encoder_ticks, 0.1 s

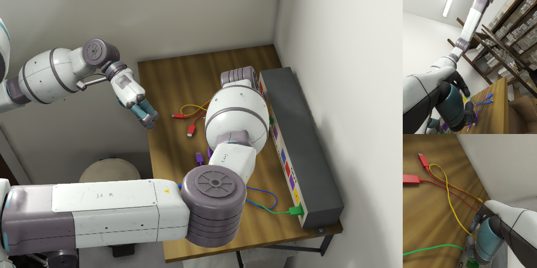R joints 96 7 -106 78 65 -41 -15, 736 234 41, 44 -17 -88, 1 98 -19, 4, tips 24 40 133, 27 76 136, 9 54 92. L joints -8 21 17 134 90 -66 -67, 421 185 115, 43 -50 -76, -26 73 -63, 6, tips 24 -39 133, 26 -77 135, 9 -55 93. Torso joints 534. Base. Camera 418 -640 1205, 10 58 -81, 98 -18 -1
3142,2123,848,2939,2793,1584,1872,4,24,40,133,27,76,136,9,54,92,1961,2291,2244,3569,3077,1299,1289,6,24,-39,133,26,-77,135,9,-55,93,534,0,0,2048

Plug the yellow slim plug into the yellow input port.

3138,2122,847,2935,2795,1588,1863,0,24,45,133,27,70,136,9,54,92,1961,2292,2244,3569,3077,1299,1289,6,24,-40,133,27,-77,136,9,-55,93,533,0,0,2048
